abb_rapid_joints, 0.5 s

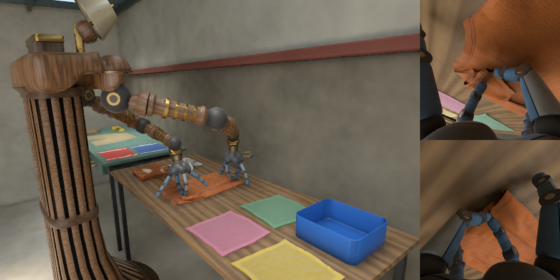R joints 33 76 -107 69 82 -70 -139, 787 -225 29, 0 0 -100, -100 1 0, 0, tips 0 -11 176, 116 0 177, 2 4 171, -125 0 174. L joints 16 60 -106 108 59 -65 -5, 422 -200 31, -7 -35 -93, 20 91 -36, 29, tips 0 25 178, 146 0 157, 0 -24 178, -145 0 158. Torso joints 381. Base. Camera -379 -1419 649, 62 75 -22, 77 -64 -4
T_ROB_R: MoveAbsJ [32.8,76.2,-106.7,69.5,82.3,-69.9,-139.1], vmax, fine, tool0;
T_ROB_R: g_MoveTo 0.0;
T_ROB_R: Set_thumb [0.0,-10.6,176.4];
T_ROB_R: Set_index [115.6,-0.1,176.8];
T_ROB_R: Set_middle [1.7,3.7,171.3];
T_ROB_R: Set_ring [-124.6,0.0,173.8];
T_ROB_L: MoveAbsJ [16.4,60.4,-106.2,108.2,58.5,-64.6,-5.2], vmax, fine, tool0;
T_ROB_L: g_MoveTo 28.9;
T_ROB_L: Set_thumb [0.0,24.9,178.1];
T_ROB_L: Set_index [146.5,0.0,157.2];
T_ROB_L: Set_middle [-0.1,-23.6,177.8];
T_ROB_L: Set_ring [-144.5,0.0,158.2];
Set_torso [381.4];
Set_base [0.0,0.0,0.0];

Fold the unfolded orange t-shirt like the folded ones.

T_ROB_R: Set_thumb [0.0,3.3,166.9];
T_ROB_R: Set_index [115.2,-0.1,177.0];
T_ROB_R: Set_middle [0.2,-10.3,161.5];
T_ROB_R: Set_ring [-129.3,0.0,170.2];
T_ROB_L: MoveAbsJ [20.0,58.2,-106.9,108.6,58.3,-59.5,-8.6], vmax, fine, tool0;
T_ROB_L: g_MoveTo 17.3;
T_ROB_L: Set_thumb [0.0,18.6,179.3];
T_ROB_L: Set_index [145.9,0.0,157.3];
T_ROB_L: Set_middle [-0.1,-17.5,178.6];
T_ROB_L: Set_ring [-145.8,0.0,157.8];
